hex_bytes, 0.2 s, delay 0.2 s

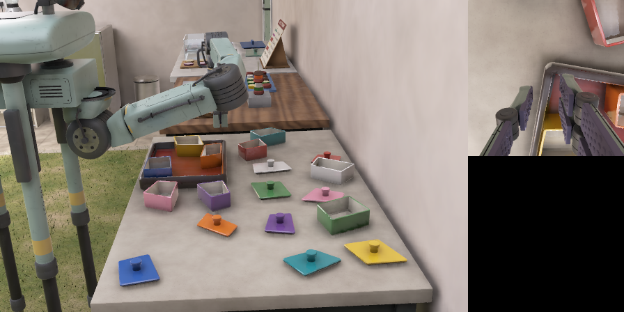R -64 487 1640, -1 100 0, 19 0 -98, 28. Base. Camera 1409, -1 35 94, 100 4 0

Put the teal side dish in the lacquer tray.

A7786A81A80C7EC6EDC43800800800
